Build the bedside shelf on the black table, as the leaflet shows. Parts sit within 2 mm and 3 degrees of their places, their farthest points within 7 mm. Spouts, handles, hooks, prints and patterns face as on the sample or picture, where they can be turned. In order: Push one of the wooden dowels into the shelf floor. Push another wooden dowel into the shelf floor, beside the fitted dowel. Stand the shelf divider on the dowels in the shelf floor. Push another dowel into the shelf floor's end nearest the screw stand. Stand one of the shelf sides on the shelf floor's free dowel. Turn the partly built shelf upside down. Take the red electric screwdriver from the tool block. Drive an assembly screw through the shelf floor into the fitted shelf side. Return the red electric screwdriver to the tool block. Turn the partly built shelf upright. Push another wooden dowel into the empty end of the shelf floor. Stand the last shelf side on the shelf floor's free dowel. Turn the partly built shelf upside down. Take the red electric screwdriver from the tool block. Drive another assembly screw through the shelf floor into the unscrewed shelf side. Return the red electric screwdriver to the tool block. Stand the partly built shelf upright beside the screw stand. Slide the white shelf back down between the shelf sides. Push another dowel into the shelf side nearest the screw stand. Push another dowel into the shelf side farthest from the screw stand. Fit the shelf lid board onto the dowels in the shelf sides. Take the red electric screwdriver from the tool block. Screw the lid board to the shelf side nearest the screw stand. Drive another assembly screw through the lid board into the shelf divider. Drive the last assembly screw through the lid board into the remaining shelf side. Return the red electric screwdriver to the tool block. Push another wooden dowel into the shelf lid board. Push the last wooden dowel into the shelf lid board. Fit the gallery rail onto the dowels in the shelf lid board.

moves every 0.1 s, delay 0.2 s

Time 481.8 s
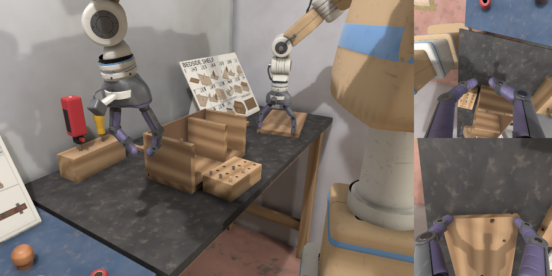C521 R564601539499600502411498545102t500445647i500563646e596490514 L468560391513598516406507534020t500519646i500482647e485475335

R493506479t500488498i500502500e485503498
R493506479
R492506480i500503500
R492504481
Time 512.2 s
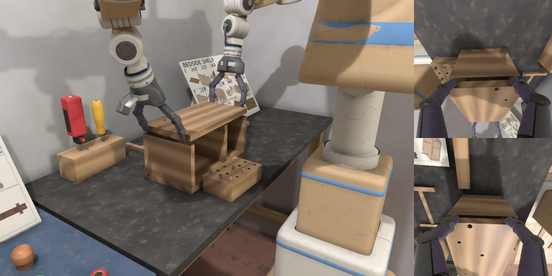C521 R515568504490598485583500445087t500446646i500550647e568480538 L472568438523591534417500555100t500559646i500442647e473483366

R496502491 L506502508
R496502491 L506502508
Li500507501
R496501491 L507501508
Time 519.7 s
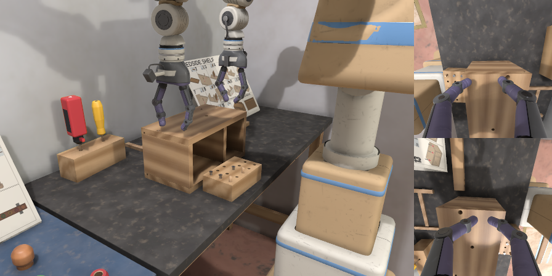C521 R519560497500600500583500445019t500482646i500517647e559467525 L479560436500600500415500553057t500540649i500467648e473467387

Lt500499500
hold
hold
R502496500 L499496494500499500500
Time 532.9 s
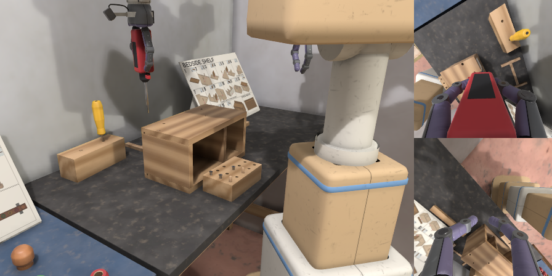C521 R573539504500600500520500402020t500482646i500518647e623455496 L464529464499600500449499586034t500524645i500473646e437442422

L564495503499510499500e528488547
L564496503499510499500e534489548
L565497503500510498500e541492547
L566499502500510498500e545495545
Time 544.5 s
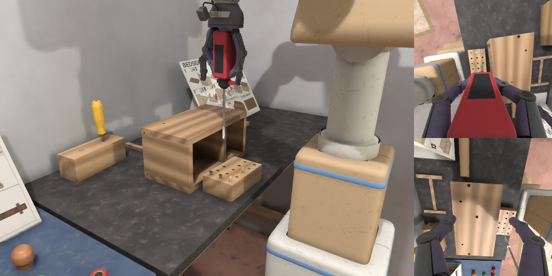C521 R509545487500600500584500445107t500438646i500561647e550453513 L506525443497600499423498564034t500524645i500473646e482432403

R503516513 L451476504e495488484
R503516513 L447487504500499501500e495497490
R503515512 L448494504e497501496
R502511509500499500500 L455497503500499501500
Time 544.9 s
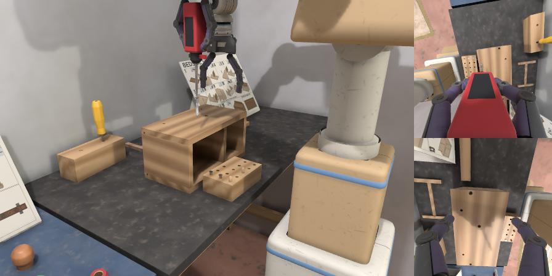C521 R510553493500600500584500445109t500437646i500563647e552457516 L486515445498600499423499564034t500524645i500473646e480425396

R502507506 L467498502
R502504504 L480498501
L491498500
hold
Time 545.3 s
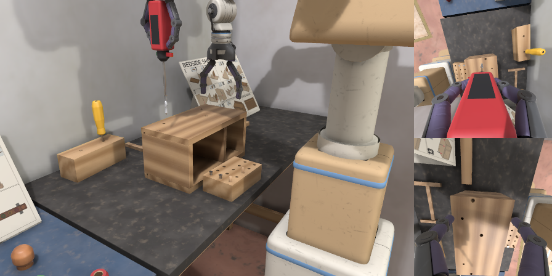C521 R510557496500600500584499446109t500437646i500563647e552460516 L471515446498600499422499563034t500524645i500473646e479426395

hold
hold
hold
hold
L502498499
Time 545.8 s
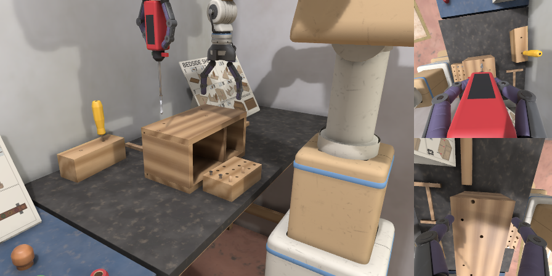C521 R510557496500600500584500446109t500437646i500563647e552460517 L470515446497600499422498563034t500524645i500473646e479426395

R501498498
L502498499
hold
L502498499
R502499500
R502501500500501500500 L501499499
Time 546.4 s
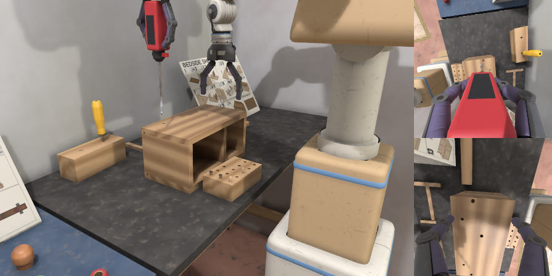C521 R510557496500600500584500446109t500437646i500563647e552460516 L470515446497600499422498563034t500524645i500473646e479426395

R501505500 L501501499
R501509500500501500500 L500504500
R501513500 L499507500
R501516500500501500500 L499509501
R501517500 L499509501
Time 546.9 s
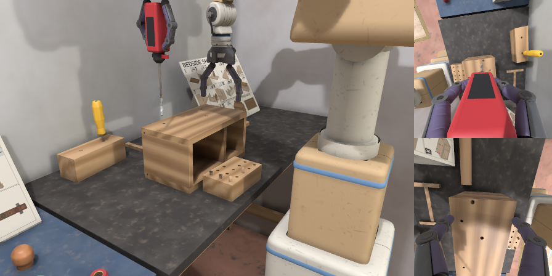C521 R510560496501600500583499445109t500437646i500563647e552463515 L470517447497600499422498563034t500524645i500473646e479428396

R501514500500501501500 L500507500
R501511499 L500505500
R502508499
R502507499t500499500
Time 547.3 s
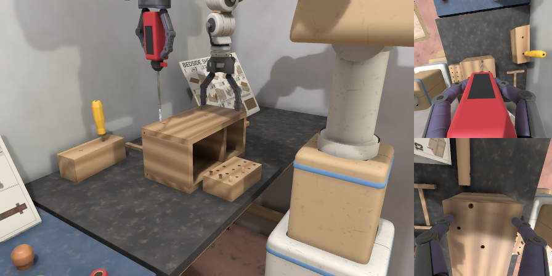C521 R510567497500600499583499444110t500437646i500563647e552467514 L469521447497600499422499563034t500524645i500473646e478431397

R502508499
R502509499
hold
Rt500498500i500498501
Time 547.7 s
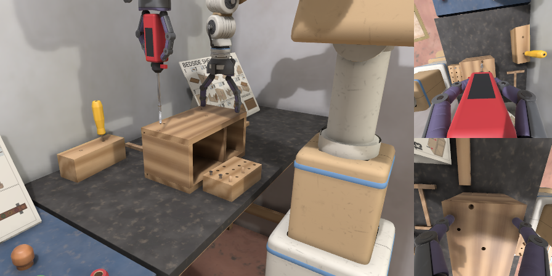C521 R509567497500600500583500444110t500438646i500564646e552467513 L469522447497600499422498563034t500524645i500473646e478431398

hold
Rt500497500i500497501
hold
hold
Rt500496500i500496502 L500498500
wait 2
Ri500496502
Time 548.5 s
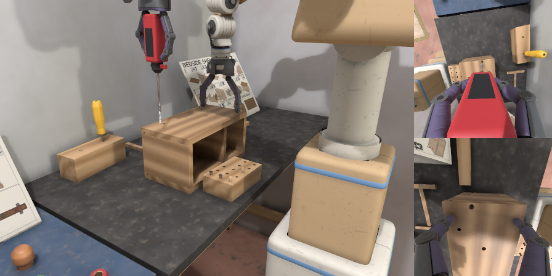C521 R509567497500600500583500444111t500437646i500564646e552467513 L468522447497600499422498563034t500524645i500473646e478431398

Ri500495502
hold
L500497499
R503510499t500496500 L499498499
Ri500494503 L499499498
R503511499 L499500497500499500500
R503512499 L499501498
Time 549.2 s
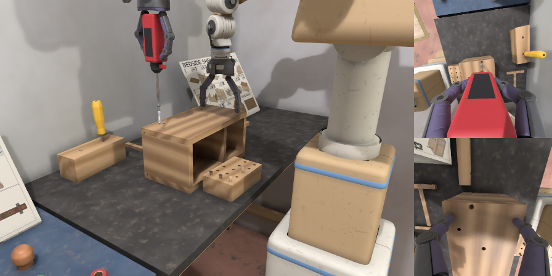C521 R509567497500600500583500444112t500436646i500564646e551467513 L468522447497600499422498563034t500524645i500473646e478431398

L499502498
Rt500505501i500490502 L499502499t500456473
Rt500513502i500480503 L500502500
Rt500522502i500468502 L501503500
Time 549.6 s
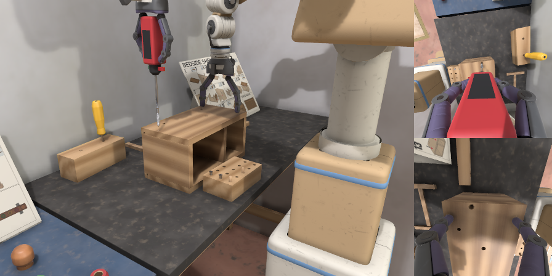C521 R509567497500600499583500444112t500435646i500564647e551467513 L467524446497600499422498562034t500524645i500473646e477432397

Rt500522502i500466502 L501503500
Rt500520502i500469502 L501504500
R504512498t500516501i500474502 L502504500
Rt500511501i500482502 L502505500
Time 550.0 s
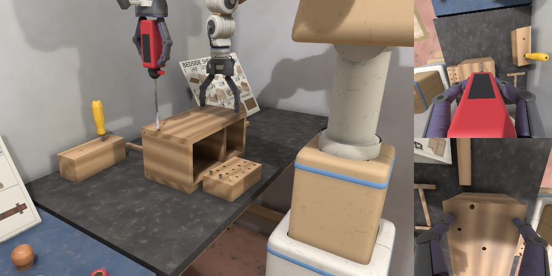C521 R509567497500600500583500444108t500438646i500563646e551467513 L467526446497600499422498562034t500524645i500473646e477434397

Rt500507501i500487502 L501505500
Rt500505501i500490502 L501504500
Rt500503501i500493502 L501503500
Rt500502501i500494502
